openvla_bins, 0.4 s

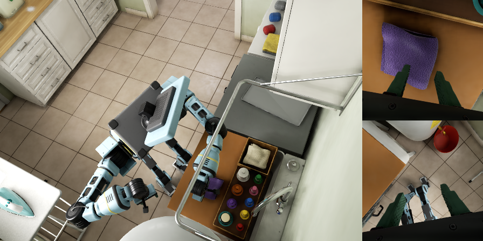R -162 404 1458, 16 47 86, -87 48 -10, 66. L 122 376 1508, 23 32 92, -40 89 -21, 47. Base. Camera 1596, -16 -47 -87

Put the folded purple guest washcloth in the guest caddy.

128 128 128 128 128 128 153 132 138 150 128 128 128 108 128 128 128
